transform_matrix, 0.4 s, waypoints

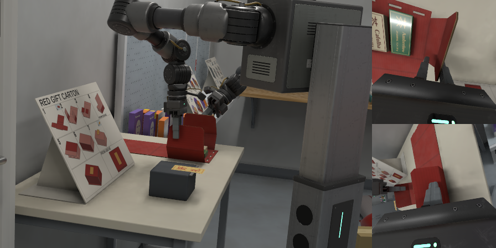R 507 -12 103, 8 75 -66, 47 -61 -64, 0. L 375 208 95, -11 0 -99, -60 79 6, 25. Base. Camera -1063 1398 506, 75 -64 -20, -64 -77 7
right matrix: 0.877 0.473 0.080 0.507 0.260 -0.610 0.749 -0.012 0.403 -0.636 -0.658 0.103; gripper: 0.000
left matrix: -0.789 -0.604 -0.107 0.375 -0.608 0.794 -0.001 0.208 0.086 0.064 -0.994 0.095; gripper: 0.025
base: 0.000 0.000 0.000

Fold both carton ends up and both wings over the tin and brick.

right matrix: 0.865 0.485 0.127 0.498 0.236 -0.616 0.751 -0.003 0.443 -0.620 -0.648 0.101
left matrix: -0.792 -0.605 -0.082 0.391 -0.593 0.794 -0.133 0.187 0.146 -0.057 -0.988 0.100; gripper: 0.056
